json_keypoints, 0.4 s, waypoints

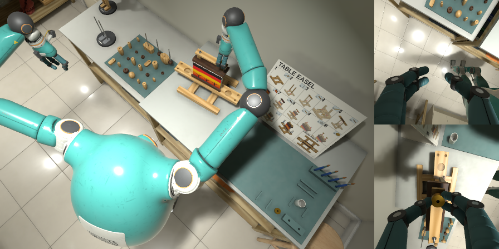R 594 -218 284, 0 1 -100, -99 14 0, 15, tips 0 -16 144, 12 17 146, -12 16 146. L 341 441 302, 0 0 -100, 0 -100 0, 30, tips 0 25 146, 12 -23 147, -12 -23 147. Base. Camera -25 -278 1102, 33 13 -93, 32 -95 -2
{"right": {"points": [593.8, -218.9, 403.7, 611.5, -220.2, 283.8, 576.7, -215.4, 283.7], "thumb": [0.0, -16.1, 144.1], "index": [11.5, 16.7, 145.7], "middle": [-11.5, 15.6, 145.7]}, "left": {"points": [341.2, 440.9, 421.7, 340.9, 415.6, 301.8, 341.0, 466.0, 301.7], "thumb": [0.0, 24.5, 145.8], "index": [11.5, -23.0, 146.8], "middle": [-11.5, -23.1, 146.8]}, "base": [0.0, 0.0, 0.000]}

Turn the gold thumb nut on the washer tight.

{"right": {"points": [593.6, -218.9, 406.7, 604.1, -219.2, 286.8, 584.1, -216.5, 286.7], "thumb": [0.0, 4.4, 134.2], "index": [11.5, -0.1, 138.9], "middle": [-11.5, 0.6, 139.7]}, "left": {"points": [341.0, 440.9, 421.7, 340.7, 415.7, 301.7, 340.8, 466.0, 301.7], "thumb": [0.0, 25.1, 146.1], "index": [11.5, -22.8, 147.0], "middle": [-11.5, -22.8, 147.0]}}
